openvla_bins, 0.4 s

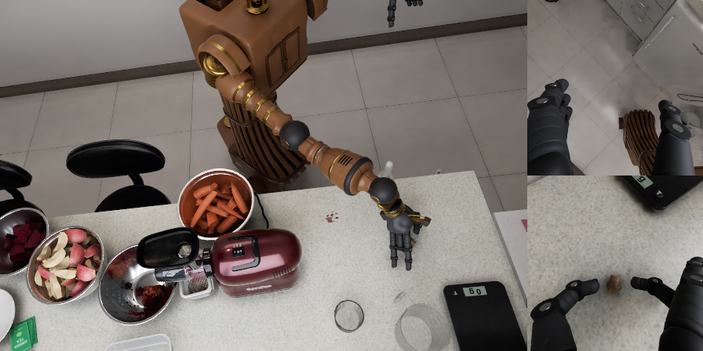R 464 201 1175, 56 68 48, -52 73 -43, 41, tips 0 -30 129, 23 100 131, 0 28 131, -23 100 131. L 510 -598 1392, 39 71 59, -69 65 -32, 126, tips 0 76 145, 23 -74 147, 0 -74 147, -23 -74 147. Camera 1200, -12 -48 -87

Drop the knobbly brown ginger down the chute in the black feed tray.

129 132 135 128 128 128 82 128 128 128 128 128 128 128 128 128 128 128 128 128 128 128 128 128 128 255 128 128 128 128 128 128 128 128 128 128 128 128
